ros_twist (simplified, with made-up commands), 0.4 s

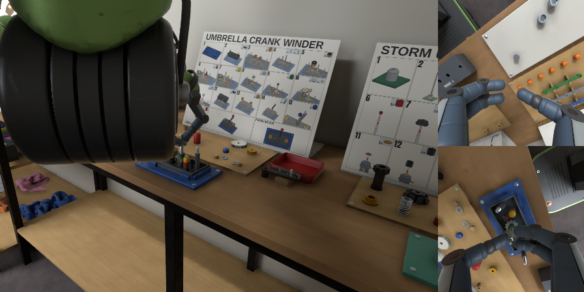R 404 -12 68, 6 -3 -100, -93 35 -6, 8, tips 0 -12 129, 12 12 131, -12 13 131. L 460 377 109, 0 0 -100, 62 79 0, 17, tips 0 18 129, 12 -17 131, -12 -17 131. Base. Camera -50 -405 302, 78 51 -37, 56 -83 5

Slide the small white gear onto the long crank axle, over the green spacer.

right_twist: {linear: {x: 0.001, y: 0.001, z: -0.031}, angular: {x: 0.00, y: 0.00, z: 0.00}}
right_gripper: {position: 0.000}
right_thumb: {thumb_x: 0.000, thumb_y: 0.000, thumb_z: 0.000}
right_index: {index_x: 0.000, index_y: 0.000, index_z: 0.000}
right_middle: {middle_x: 0.000, middle_y: 0.000, middle_z: 0.000}
left_twist: {linear: {x: 0.000, y: 0.000, z: 0.000}, angular: {x: 0.00, y: 0.00, z: 0.00}}
left_gripper: {position: 0.017}
left_thumb: {thumb_x: 0.000, thumb_y: 0.000, thumb_z: 0.000}
left_index: {index_x: 0.000, index_y: 0.000, index_z: 0.000}
left_middle: {middle_x: 0.000, middle_y: 0.000, middle_z: 0.000}
cmd_vel: {linear: {x: 0.000, y: 0.000}, angular: {z: 0.000}}
